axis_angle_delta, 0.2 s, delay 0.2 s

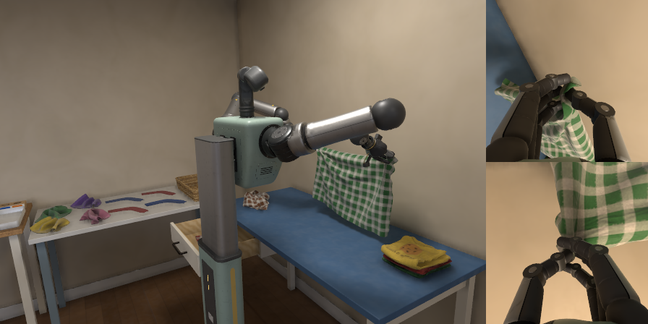R 630 -268 1253, 86 0 -50, 1 100 0, 0, tips 0 0 141, 23 -5 141, 0 15 149, -23 -6 142. L 628 203 1255, 86 0 -50, 46 -41 79, 0, tips 0 5 142, 23 -4 144, 0 -14 147, -23 -3 143. Base. Camera -647 -1148 1559, 49 84 -21, 86 -51 -5

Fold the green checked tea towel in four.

right position: 0.0 0.0 0.0; thumb: 0.0 1.4 -0.9; index: 0.0 0.0 0.0; middle: 0.0 -2.2 -0.9; ring: 0.0 0.1 0.0
left position: 0.0 0.0 0.0; gripper: 0.0; thumb: 0.0 -1.4 -0.8; index: 0.0 0.7 -0.3; middle: 0.0 1.6 -0.6; ring: 0.0 0.4 -0.2
